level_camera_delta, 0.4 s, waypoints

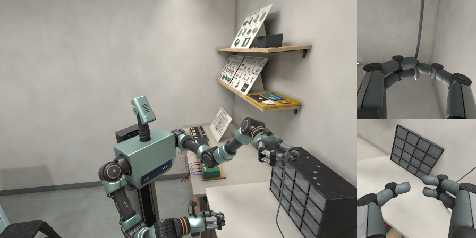R 117 638 561, 91 18 39, 42 -44 -79, 20, tips 0 -19 130, 12 18 130, -12 18 130. L 274 313 440, 2 0 -100, 100 0 2, 3, tips 0 12 130, 12 -7 130, -12 -9 131. Base. Camera 1800, -3 35 93, 100 8 0

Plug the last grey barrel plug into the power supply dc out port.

R496499498500500499501t500501500i500500500m500501500 L495499498500499500498t500489493i500507495m500511494 B438433499
